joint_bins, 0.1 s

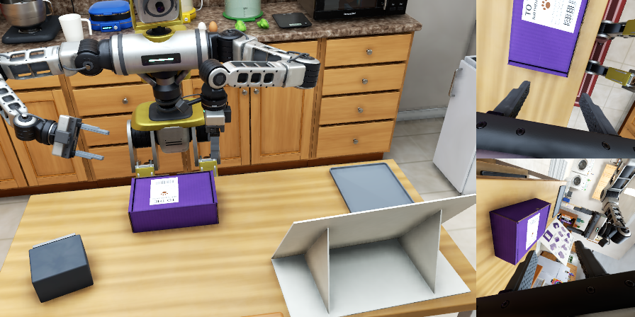R joints -9 89 -10 124 -15 39 -38, 353 -178 186, 23 94 -24, -46 32 83, 60. L joints 90 40 -76 110 -84 99 -19, 403 126 183, 0 -7 -100, -100 0 0, 80. Torso joints 389. Base. Camera 1408 75 840, -81 10 -57, 13 99 -3

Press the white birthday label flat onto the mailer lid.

128 128 128 128 128 128 128 140 128 128 128 128 128 128 128 185 128 128 128 128
